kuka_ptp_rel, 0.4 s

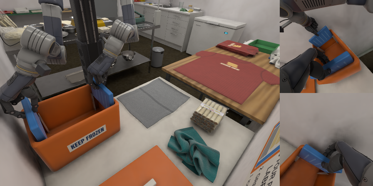R joints 36 32 -18 85 -25 -100 61, 467 -483 240, 0 1 -100, 3 -100 -1, 16, tips 15 29 124, 23 61 125, 7 60 125, -10 43 56, -22 42 51. L joints -31 50 -16 55 38 -77 -44, 463 -216 238, 0 0 -100, -3 100 0, 16, tips 14 -31 124, 23 -62 125, 6 -62 125, -10 -43 56, -22 -42 51. Torso joints 747. Base. Camera 948 -420 597, -58 53 -62, 65 76 5

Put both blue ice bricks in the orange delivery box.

R: PTP_REL {A1 -0.08, A2 -2.93, A3 0.08, A4 -2.87, A5 -0.59, A6 5.08, A7 2.50}
R: GRIP(1.4)
R: SET_index({index_x 0.2, index_y 1.3, index_z 0.3})
R: SET_middle({middle_x -0.6, middle_y -0.5, middle_z -1.1})
L: PTP_REL {A1 -0.40, A2 -1.85, A3 0.04, A4 -3.41, A5 0.25, A6 4.44, A7 -2.74}
L: GRIP(1.2)
